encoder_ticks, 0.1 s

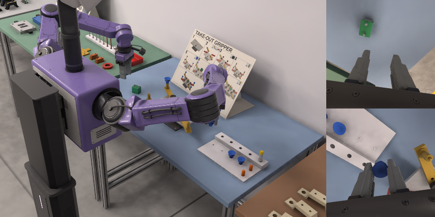R joints 134 60 42 111 -47 -90 22, 470 -297 976, 1 0 -100, -70 71 -1, 28. L joints 126 59 53 118 76 92 -41, 444 242 971, 1 0 -100, -91 -42 0, 40. Torso joints 746. Base. Camera -562 -1171 1938, 55 62 -56, 75 -66 1
3575,2725,2525,3313,1514,1026,2303,28,3482,2718,2647,3393,2911,3092,1584,40,746,0,0,2048

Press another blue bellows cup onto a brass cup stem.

3571,2622,2566,3348,1555,1065,2394,0,3483,2719,2647,3394,2911,3093,1584,40,746,0,0,2048
